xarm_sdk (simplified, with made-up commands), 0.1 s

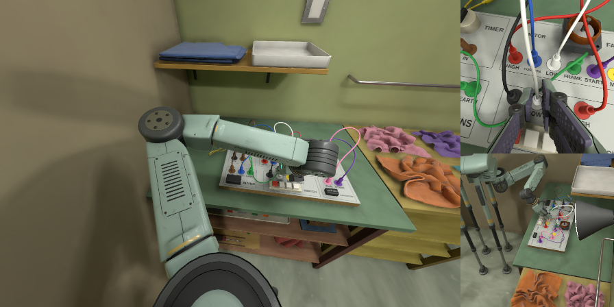R 579 -279 66, 57 -9 -82, -15 -99 0, 13. Base. Camera 237 -15 513, 72 -13 -69, -18 -98 0
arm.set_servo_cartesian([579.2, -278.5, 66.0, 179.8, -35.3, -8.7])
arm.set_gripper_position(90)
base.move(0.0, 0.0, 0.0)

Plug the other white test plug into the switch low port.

arm.set_servo_cartesian([579.2, -278.5, 65.0, 179.2, -35.2, -8.3])
arm.set_gripper_position(48)
base.move(0.0, -0.2, 0.0)
